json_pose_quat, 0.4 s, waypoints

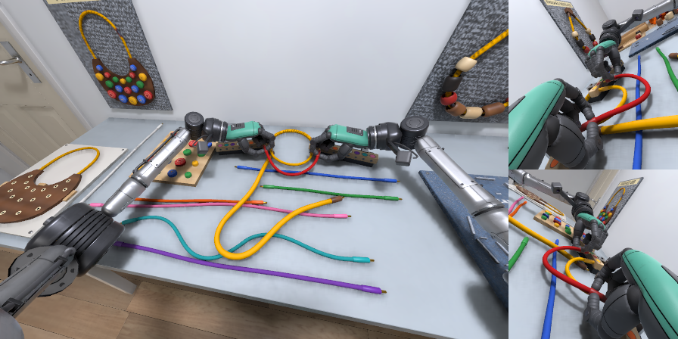R 651 -74 26, 4 57 -82, 20 80 56, 0, tips 17 39 105, 19 56 107, 7 45 62, -10 43 56, -22 42 51. L 655 70 27, 8 -57 -82, -28 77 -57, 0, tips 18 -41 105, 18 -58 107, 7 -45 63, -10 -43 56, -22 -42 51. Base. Head 10 27. Camera 217 16 379, 70 16 -69, 17 -98 -5
{"right": {"position": [0.651, -0.074, 0.026], "rotation": [0.013, -0.103, -0.949, -0.298], "gripper": 0.000, "thumb": [0.017, 0.039, 0.105], "index": [0.019, 0.056, 0.107], "middle": [0.007, 0.045, 0.062], "ring": [-0.010, 0.043, 0.056], "little": [-0.022, 0.042, 0.051]}, "left": {"position": [0.655, 0.070, 0.027], "rotation": [0.004, 0.147, -0.942, 0.302], "gripper": 0.000, "thumb": [0.018, -0.041, 0.105], "index": [0.018, -0.058, 0.107], "middle": [0.007, -0.045, 0.063], "ring": [-0.010, -0.043, 0.056], "little": [-0.022, -0.042, 0.051]}, "base": [0.000, 0.000, 0.000], "head": [0.178, 0.474]}

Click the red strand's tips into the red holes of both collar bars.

{"right": {"position": [0.656, -0.075, 0.018], "rotation": [0.001, -0.121, -0.946, -0.300], "thumb": [0.021, 0.060, 0.090], "index": [0.024, 0.035, 0.091], "middle": [0.007, 0.044, 0.063]}, "left": {"position": [0.659, 0.072, 0.017], "rotation": [0.024, 0.096, -0.947, 0.305], "thumb": [0.022, -0.062, 0.089], "index": [0.023, -0.036, 0.091], "ring": [-0.010, -0.042, 0.056], "little": [-0.021, -0.042, 0.051]}, "head": [0.179, 0.475]}
